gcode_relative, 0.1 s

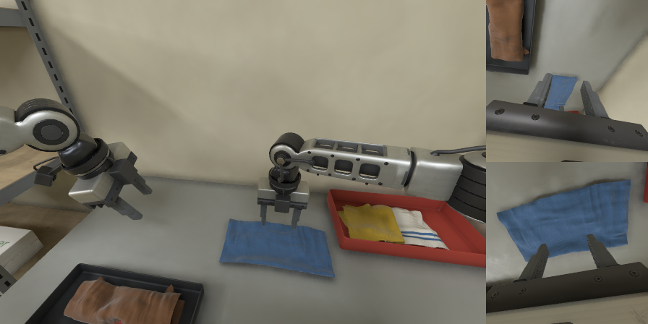R 493 -138 102, 3 -1 -100, -25 -97 0, 66. L 477 174 212, 25 -27 -93, 95 -13 29, 50. Base. Head -6 32. Camera 129 -9 511, 85 -8 -52, -10 -100 0

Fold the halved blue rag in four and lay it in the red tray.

T1 G91 G1 X0.6 Y0.0 Z-4.4
